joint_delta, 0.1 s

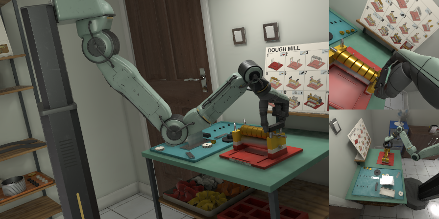R joints 28 27 100 24 -97 -32, 649 -188 904, -1 1 -100, 97 24 -1, 52, tips 19 8 149, 20 105 150, 8 54 76, -13 51 68. Torso joints 590. Base. Camera -165 -1314 1300, 31 93 -20, 92 -35 -16

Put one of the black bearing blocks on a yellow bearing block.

R500495496499508497485t501522498i502479499m500500500r500500500
